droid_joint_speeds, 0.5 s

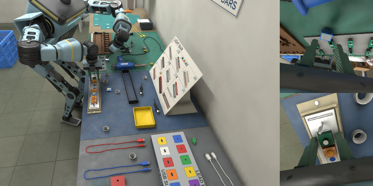R joints 137 61 -112 122 -90 78 -53, 441 -283 34, 0 0 -100, 92 40 0, 36. L joints 129 1 -108 72 -49 90 62, 437 -30 53, -55 2 -84, -4 -100 0, 35. Torso joints 303. Base. Camera 949 -1157 770, -17 73 -66, 96 26 4

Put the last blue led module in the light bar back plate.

[0.16, 0.00, 0.02, -0.07, 0.16, 0.10, -0.08, 0.67, -0.03, 0.01, -0.03, 0.04, -0.02, -0.06, 0.02, 0.68, 0.001, 0.000, 0.000, 0.000]
